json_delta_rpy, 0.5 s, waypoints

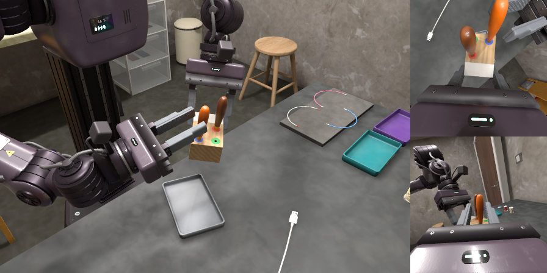R 564 -143 223, 32 92 22, 94 -29 -17, 32. L 527 -66 166, 16 -38 -91, -75 -64 13, 60. Camera 890 -474 551, -53 58 -61, 74 67 0

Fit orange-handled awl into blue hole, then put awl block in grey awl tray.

{"right": {"position": {"x": -15.5, "y": -42.2, "z": -5.1}, "rotation": {"roll": -10.6, "pitch": 4.3, "yaw": -4.4}}, "left": {"position": {"x": -1.4, "y": -25.2, "z": -18.9}, "rotation": {"roll": 0.3, "pitch": -3.3, "yaw": 5.6}, "grip": 0.45}}
